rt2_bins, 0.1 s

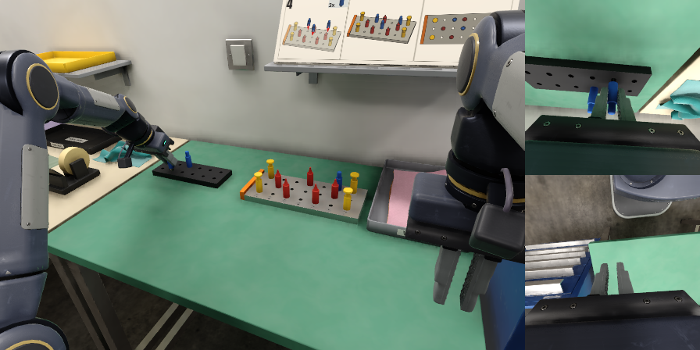R 285 -253 172, 0 0 -100, 0 100 0, 13. L 623 425 49, 57 0 -82, 0 100 0, 14. Base. Camera 4 -190 451, 77 40 -49, 43 -90 -7

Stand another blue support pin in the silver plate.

0 128 128 128 128 128 128 224 128 128 133 128 128 128 255 128 128 128
